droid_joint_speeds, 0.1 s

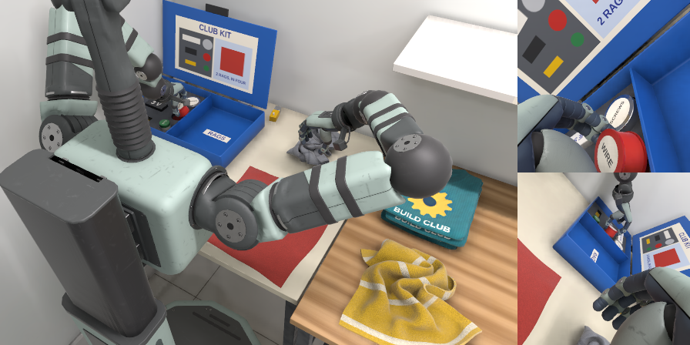R joints 159 56 21 119 18 -39 -93, 411 -193 164, 3 13 -99, 20 97 14, 36, tips 12 15 104, 18 64 105, 3 64 105, -10 64 102. L joints 145 21 12 133 35 32 15, 477 275 67, 16 5 -99, -92 -34 -17, 35, tips 12 -15 104, 20 -63 105, 5 -62 106, -8 -36 47. Torso joints 639. Base. Camera -334 -482 853, 61 36 -70, 50 -87 -1

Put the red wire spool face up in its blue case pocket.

[0.01, 0.00, 0.01, 0.00, 0.01, -0.01, 0.02, 0.55, 0.000, 0.000, 0.000, 0.000, 0.000, 0.000, 0.000, 0.000, 0.000, 0.000, 0.000, 0.000, -0.14, -0.32, 0.08, -0.06, 0.34, -0.03, 0.21, 0.75, 0.000, 0.000, 0.000, 0.000, 0.000, 0.000, 0.000, 0.000, 0.000, 0.000, 0.000, 0.000, -0.006, 0.000, 0.000, 0.00]
